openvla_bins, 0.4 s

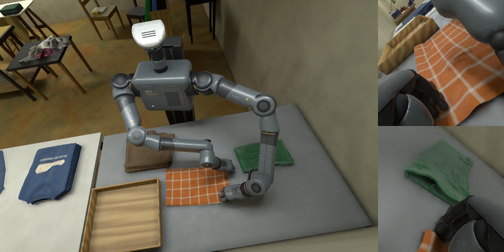R 200 247 998, 5 56 83, 100 -7 -1, 40, tips 17 19 123, 26 76 124, 6 74 124, -15 75 121. L 214 364 918, 6 57 82, 100 -9 -1, 32, tips 17 -22 124, 26 -70 125, 6 -70 125, -15 -70 121. Base. Camera 999, -10 -56 -82

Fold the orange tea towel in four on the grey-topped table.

124 129 128 126 127 129 74 128 130 128 128 125 128 128 124 128 128 124 128 124 128 127 128 125 130 46 129 126 128 127 134 128 128 132 128 128 133 128 128 128 128
